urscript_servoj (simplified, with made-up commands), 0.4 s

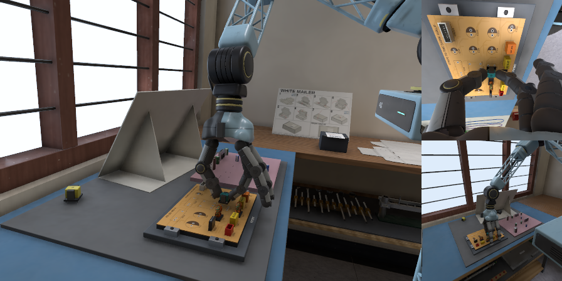R joints 20 57 54 125 -68 35 -100, 508 253 76, -8 16 -98, -100 -2 8, 15, tips 0 -21 175, 30 95 176, 0 17 177, -30 96 176. Torso joints 597. Base. Camera 346 827 330, 33 -92 -23, -94 -35 6
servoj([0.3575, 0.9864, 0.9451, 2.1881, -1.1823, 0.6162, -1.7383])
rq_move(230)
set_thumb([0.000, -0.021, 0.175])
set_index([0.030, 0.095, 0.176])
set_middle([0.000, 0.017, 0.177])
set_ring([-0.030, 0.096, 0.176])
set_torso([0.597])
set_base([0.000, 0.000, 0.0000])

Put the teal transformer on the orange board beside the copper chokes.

servoj([0.3642, 0.9919, 0.9459, 2.1920, -1.1902, 0.6136, -1.7653])
rq_move(254)
set_thumb([0.000, -0.013, 0.173])
set_middle([0.000, 0.005, 0.173])
set_ring([-0.030, 0.095, 0.176])
set_base([0.000, 0.000, 0.0003])
